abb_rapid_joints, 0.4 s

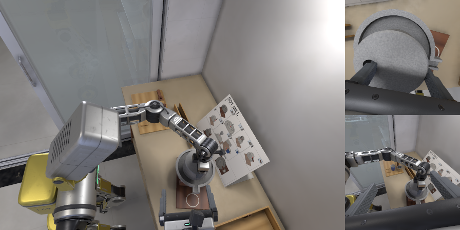R joints 92 47 -29 94 -56 89 -25, 384 -150 568, 16 89 -42, 97 -7 21, 110. L joints 88 13 -84 63 -94 94 40, 546 64 177, 0 0 -100, -16 -99 0, 89. Torso joints 420. Base. Camera 259 -297 1162, 17 55 -81, 98 -14 11
T_ROB_R: MoveAbsJ [92.3,47.0,-29.0,94.5,-56.1,89.0,-24.8], vmax, fine, tool0;
T_ROB_R: g_MoveTo 110.0;
T_ROB_L: MoveAbsJ [88.2,12.9,-83.9,62.9,-94.2,94.4,40.4], vmax, fine, tool0;
T_ROB_L: g_MoveTo 88.8;
Set_torso [419.8];
Set_base [0.0,0.0,0.0];

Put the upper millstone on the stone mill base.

T_ROB_R: MoveAbsJ [92.3,47.0,-29.0,94.5,-56.1,88.9,-24.8], vmax, fine, tool0;
T_ROB_L: MoveAbsJ [88.0,13.1,-84.0,63.0,-94.2,94.2,40.7], vmax, fine, tool0;
T_ROB_L: g_MoveTo 103.8;
Set_base [-0.1,0.0,0.0];
